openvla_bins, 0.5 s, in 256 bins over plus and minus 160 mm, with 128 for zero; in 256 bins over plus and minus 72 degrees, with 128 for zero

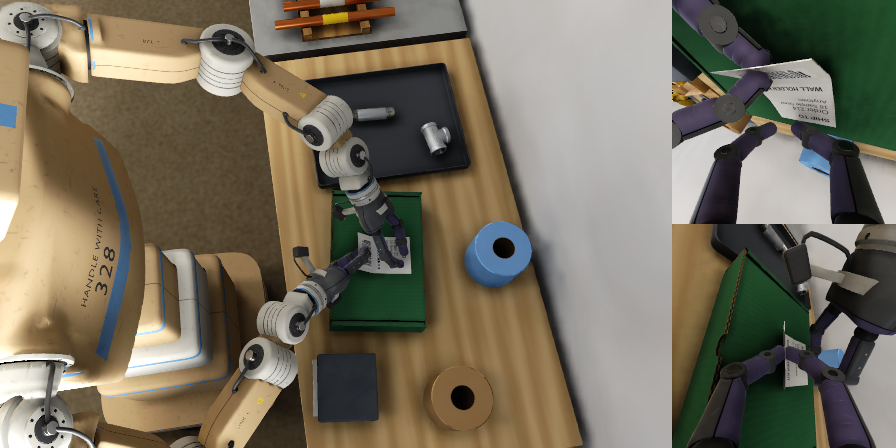R 46 56 1135, 57 -46 68, 65 -25 -72, 0, tips 0 -5 145, 0 6 146. L 125 61 1130, 47 75 46, 33 -64 70, 16, tips 0 16 146, 0 -16 147. Base. Camera 1181, 1 -34 -94

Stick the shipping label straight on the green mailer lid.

128 128 128 128 128 128 0 128 128 128 128 128 128 127 135 147 128 129 127 32 128 129 129 128 128 128 128 128 128
